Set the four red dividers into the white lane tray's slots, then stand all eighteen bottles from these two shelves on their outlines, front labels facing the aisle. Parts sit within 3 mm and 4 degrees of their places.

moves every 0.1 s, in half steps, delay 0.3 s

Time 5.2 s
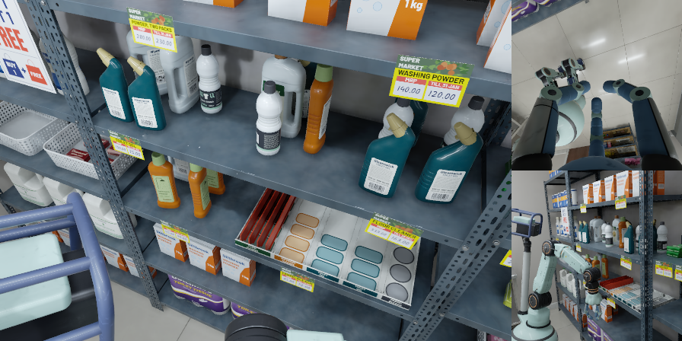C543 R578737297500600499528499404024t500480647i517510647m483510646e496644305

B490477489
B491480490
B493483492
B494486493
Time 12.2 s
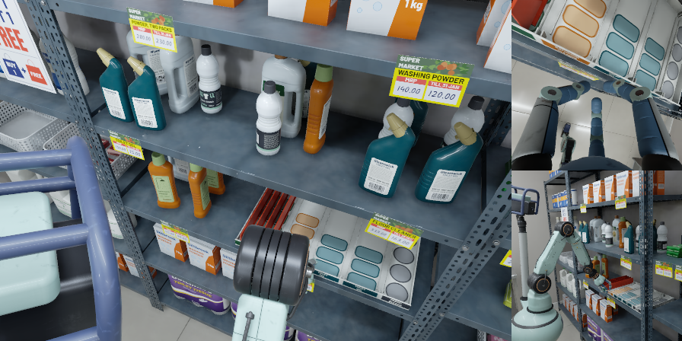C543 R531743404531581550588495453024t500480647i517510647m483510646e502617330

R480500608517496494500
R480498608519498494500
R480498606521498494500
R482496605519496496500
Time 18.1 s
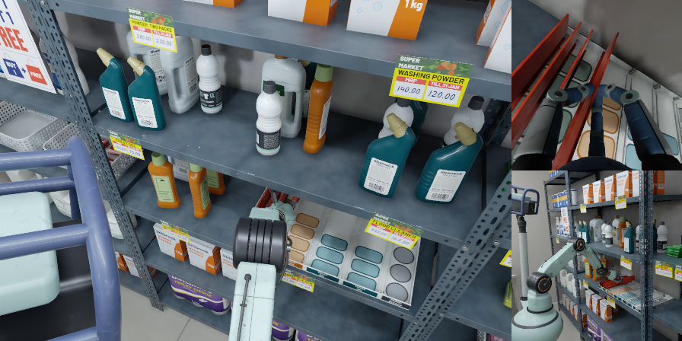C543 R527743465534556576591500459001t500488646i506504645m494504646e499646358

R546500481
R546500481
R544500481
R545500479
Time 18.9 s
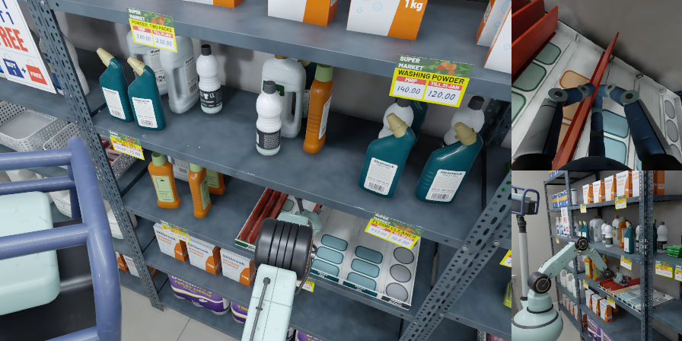C543 R547744456534556576591500459001t500488646i506504645m494504646e510643354

R547500479
R544500481
R544500481
R544500481
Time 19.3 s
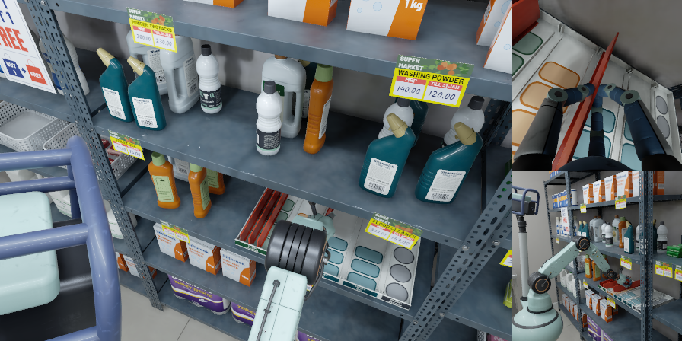C543 R555743452534556576591500459001t500488646i506504645m494504646e516643352

R544500481502500500500
R544500481
R544500481
R544500481
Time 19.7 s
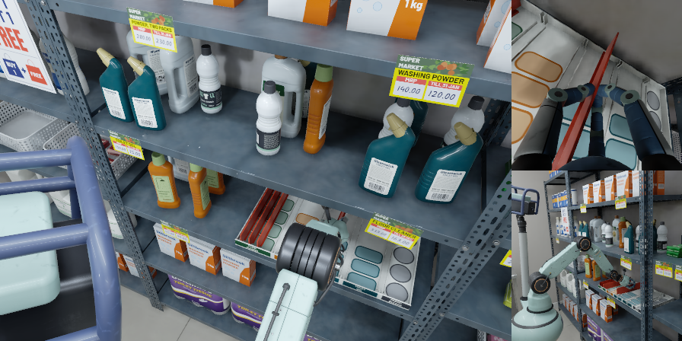C543 R567743447534556575591500459001t500488646i506504645m494504646e521643349

R544500481
R544498481
R544498481
R544500481
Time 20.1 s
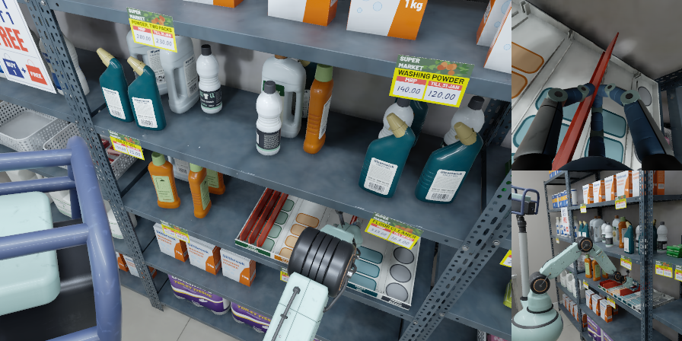C543 R576744443534556576591500459001t500488646i506504645m494504646e526643347

R544500481
R542500480
R542500480
R544500481
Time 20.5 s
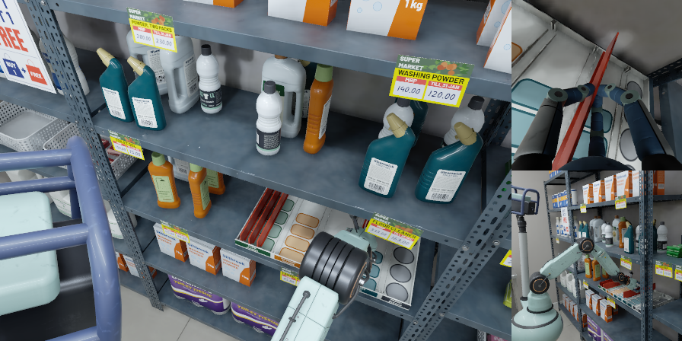C543 R586744438534556576591500459001t500488646i506504645m494504646e532644344

R544500481
R544500481
R542500480
R538500482
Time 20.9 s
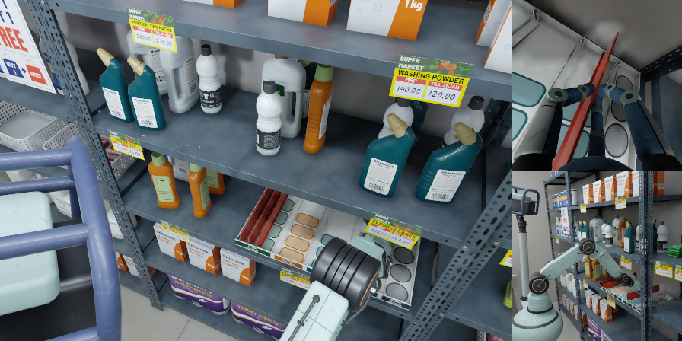C543 R596744434534556576591500459001t500488646i506504645m494504646e537645342

R532500485
R519500492
hold
hold
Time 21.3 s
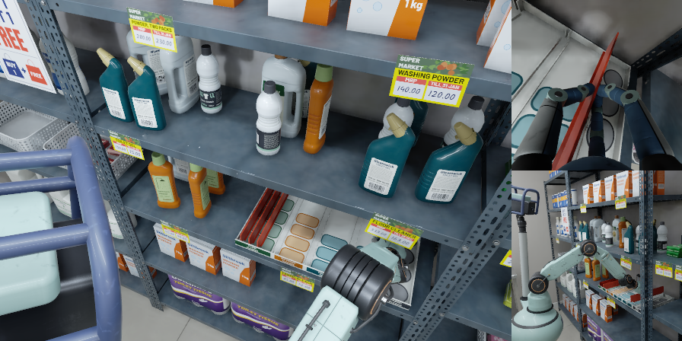C543 R605744430534556576591500459001t500488646i506504645m494504646e542647339

hold
hold
hold
hold
R504502496502494504500
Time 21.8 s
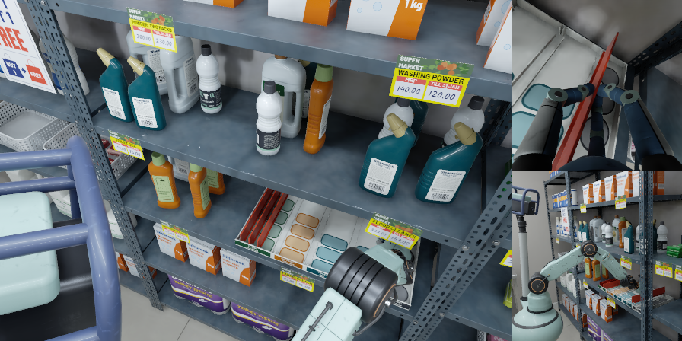C543 R608744429534556576591500459001t500488646i506504645m494504646e543648339

R507504493501490506500
R505510492501492506500
R500512496502496504500
R500518498
R500520500
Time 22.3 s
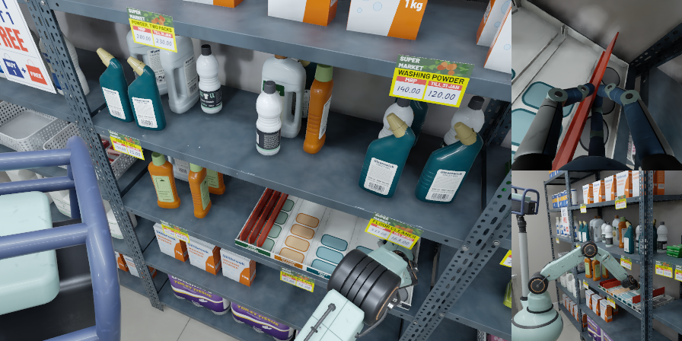C543 R608744428530556577593502462001t500488646i506504645m494504646e545649338

R500522500
R500520500
R500514498
hold
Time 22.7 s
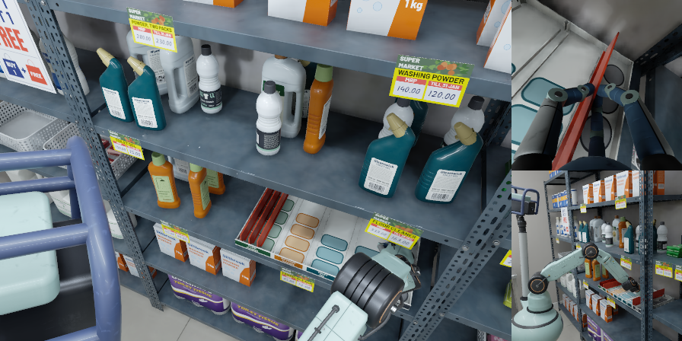C543 R609748428528556578593504464001t500488646i506504645m494504646e546651338

hold
hold
Rt500505498i494496497m506496496
Rt500501500i499500500m501500500
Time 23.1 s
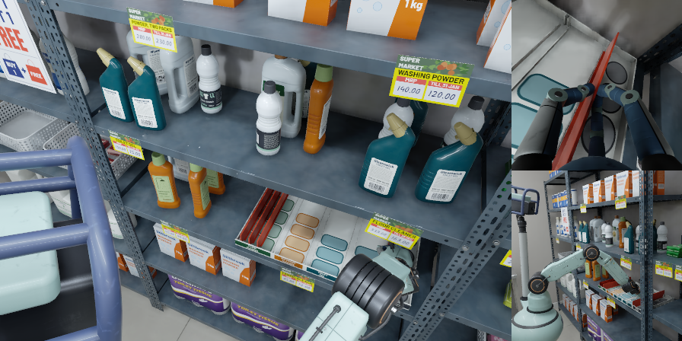C543 R609751427528556578593504464001t500488646i506504645m494504646e547653339

Rt500498500i502501500m498501500
Rt500496500i504502500m497502500
Rt500491500i509505500m491505500
Rt500491500i509505501m491505500
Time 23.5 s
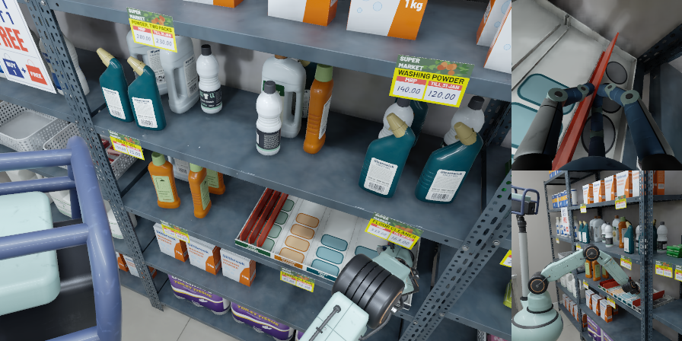C543 R609751427528556578593504464003t500487647i506504646m493505647e547653339

Rt500497500
hold
R500490498i502501500
R499474492498504498500
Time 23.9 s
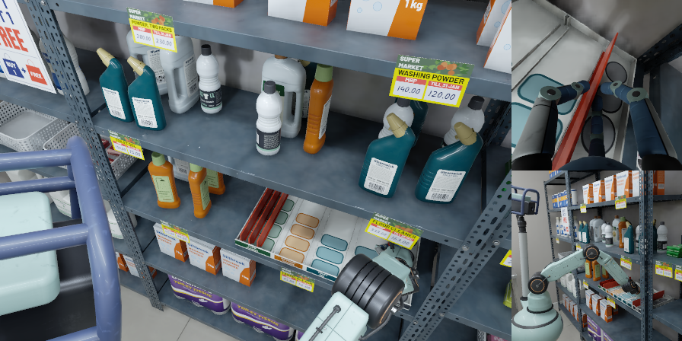C543 R609751427528556578593504464021t500478647i514509646m486509647e547653339

R492460483496506496500
R482452478497506494500
R470458483498506496500
R454472495
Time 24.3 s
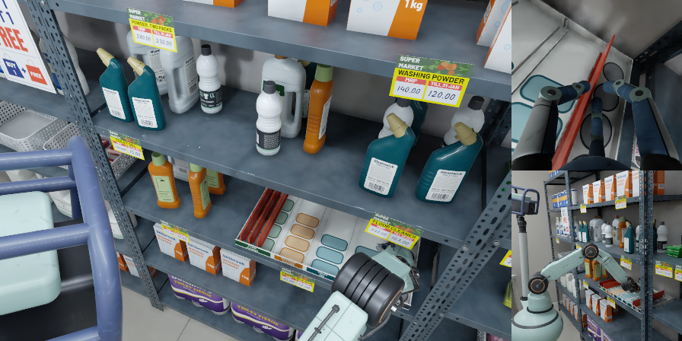C543 R608747426530556577592503462023t500480646i517510647m483510647e546651338

R438486511
R425494528
R415500539
R409500542
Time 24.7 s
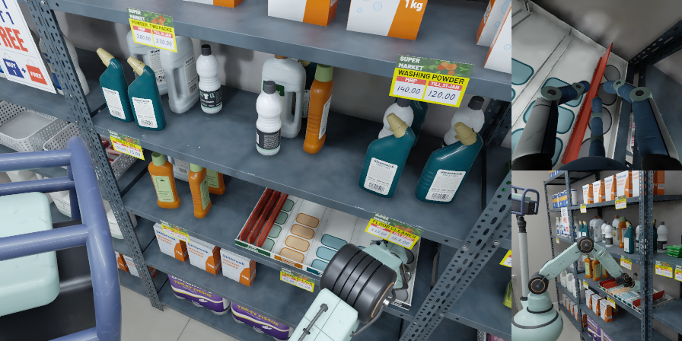C543 R600739424534556576591500459023t500480646i517510647m483510647e539640335

R407500542
R407500542
R407500542
R407500544
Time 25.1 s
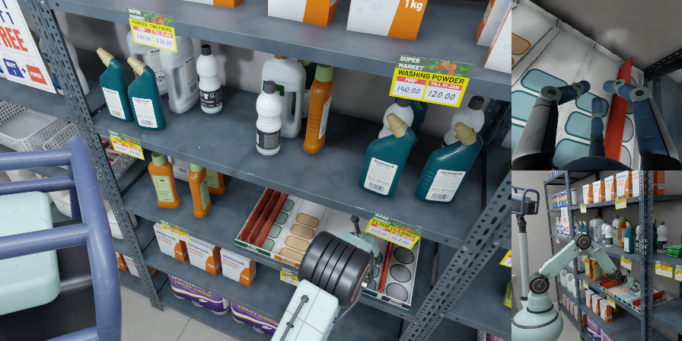C543 R581739432534556576591500459023t500480646i517510647m483510647e530637340

R407500544
R407500542
R407500542
R407500542
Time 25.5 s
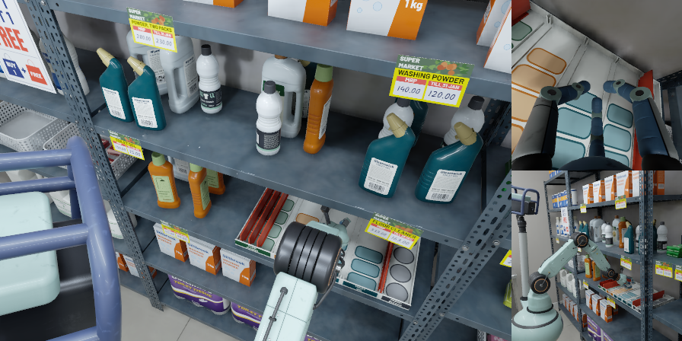C543 R560739442533556576591501459023t500480646i517510647m483510647e519636345

R409500542
R407500542
R409500542
R409502542
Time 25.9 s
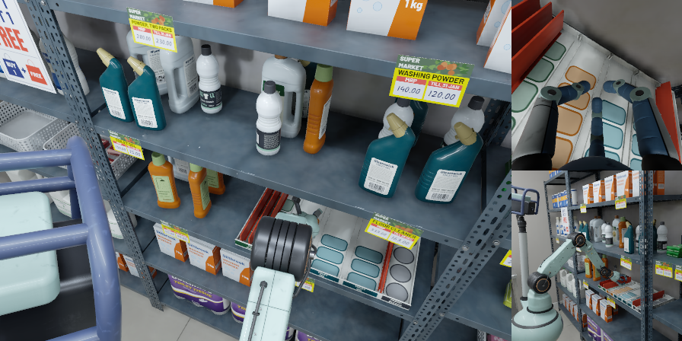C543 R540739451533556576591501459023t500480646i517510647m483510647e508637350

R421502540
R440504536
R466508533
R491514531
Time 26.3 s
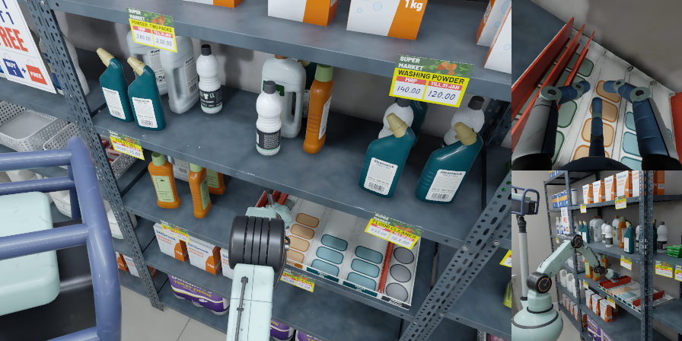C543 R519739461533556576591501460023t500480646i517510647m483510647e497640354

R505512525
hold
hold
hold
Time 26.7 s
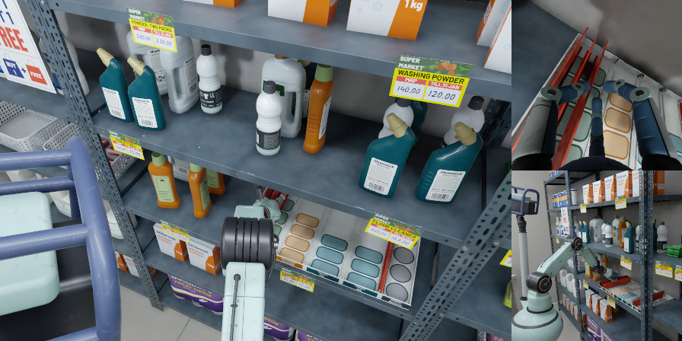C543 R514741468533556576591501459023t500480646i517510647m483510647e492645358

R500500500
hold
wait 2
R502504502504498504500
R504508502507496511500
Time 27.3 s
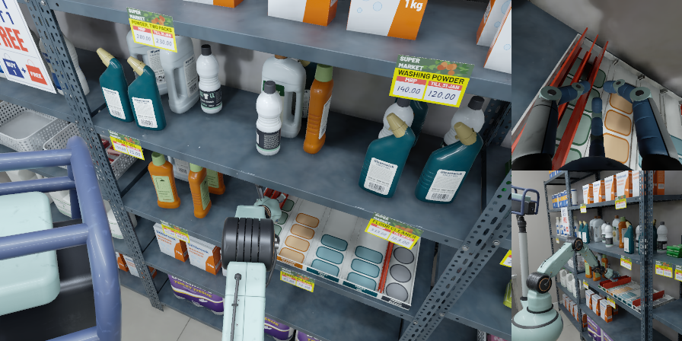C543 R514741469533556576591501460023t500480646i517510647m483510647e492646359

R506512503508494515500
R506512505508494517500
R506514505508494517500
R504514502508494517500
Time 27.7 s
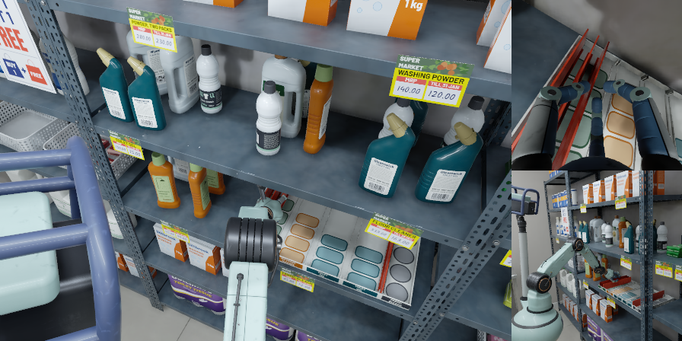C543 R514743469529555578592507461023t500480646i517510647m483510647e494647359

R502516502505496513500
R502522500501498506500
R500526500
R500524500
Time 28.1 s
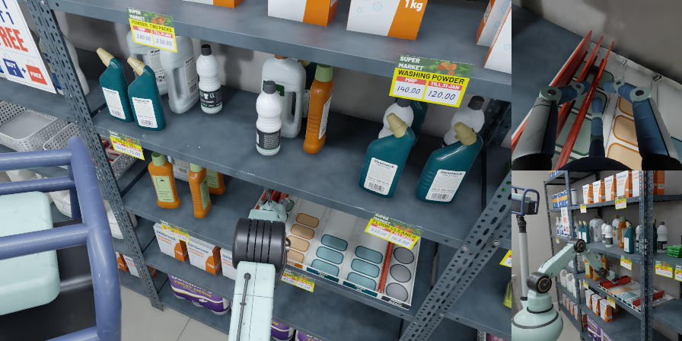C543 R515746470519553582592520466023t500480646i517510647m483510647e498649360

R500514500
hold
hold
hold
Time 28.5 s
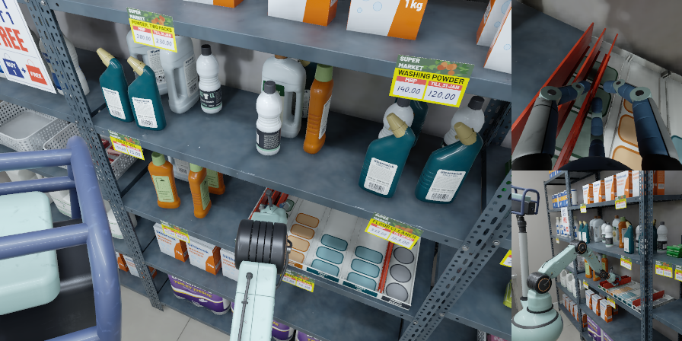C543 R515751470517554583592522467023t500480646i517510647m483510647e499652361

Rt500505500i496497500m504497500
hold
Rt500505500i496497500m504497500
Rt500505500i495497500m505497500
Rt500505500m505497500
Rt500505500i495498500m505497500
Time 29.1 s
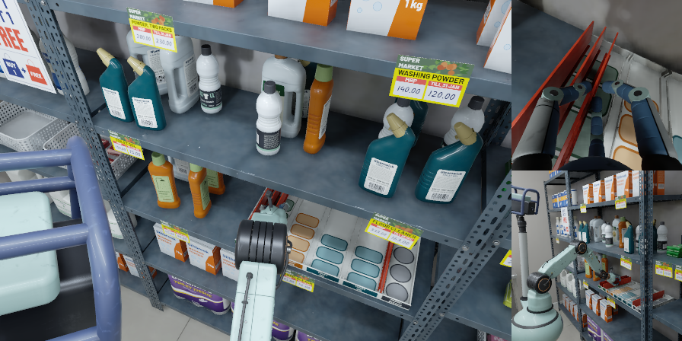C543 R515751470517554583592522467017t500484647i515508647m485508647e499652362

Rt500499500i495497500m506497500
Ri495497500m506496499
Ri495497499m506495498
Rt500505498i497498498m505496497
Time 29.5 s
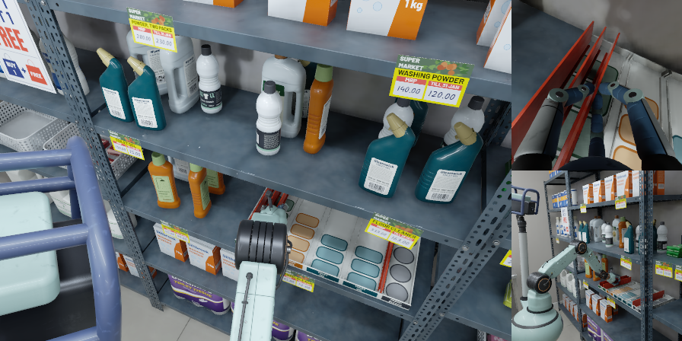C543 R515751470517554583592522467008t500488647i510506647m490507648e499652362

Rt500510496i492496494m509494493
Rt500514494i488493491m514492490
R500500502500500496500i487493491m514491490
R498498502497502490500
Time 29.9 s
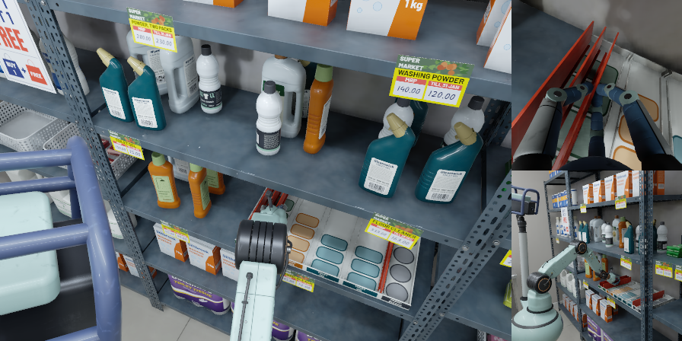C543 R515751470517554583592522467004t500486647i507503647m493504648e499652362

R496498502493506487500
R496498502494506485500
R496500500492506483500
R496500502492506483500
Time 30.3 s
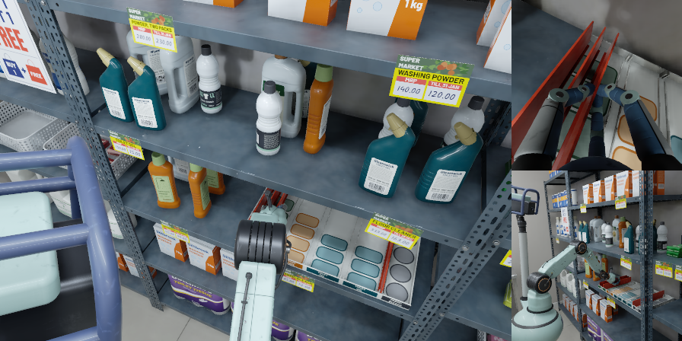C543 R515751470520554582592518466001t500489647i506504646m494504646e498653362

R496496502492504485500
R498490500493504489500
R498478500
R500466500
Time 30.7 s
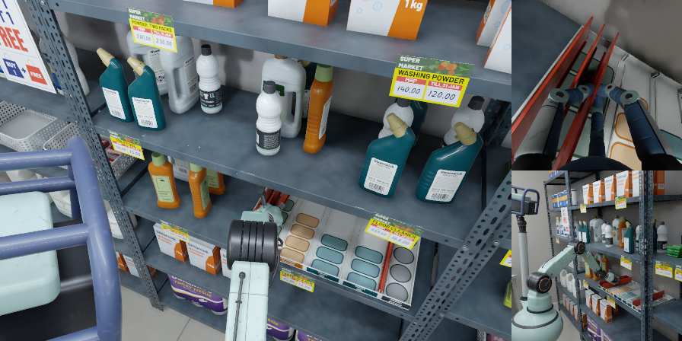C543 R515751471530555578592506461001t500489647i506504646m494504646e494653363

R508466497
R519478492
R530490487
R538496482
